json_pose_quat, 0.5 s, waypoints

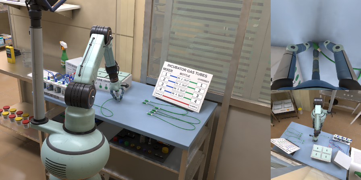R 562 79 18, 22 -13 -97, -83 49 -26, 20, tips 0 -18 146, 15 9 146, -16 9 147. Base. Camera -1013 -704 897, 84 35 -42, 41 -91 5
{"arm": {"position": [0.562, 0.079, 0.018], "rotation": [0.064, -0.490, 0.862, -0.113], "gripper": 0.020, "thumb": [0.000, -0.018, 0.146], "index": [0.015, 0.009, 0.146], "middle": [-0.016, 0.009, 0.147]}, "base": [0.000, 0.000, 0.000]}

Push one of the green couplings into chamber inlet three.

{"arm": {"position": [0.562, 0.079, 0.016], "rotation": [0.063, -0.490, 0.862, -0.111], "thumb": [0.000, -0.018, 0.147], "index": [0.015, 0.009, 0.147], "middle": [-0.015, 0.009, 0.147]}}
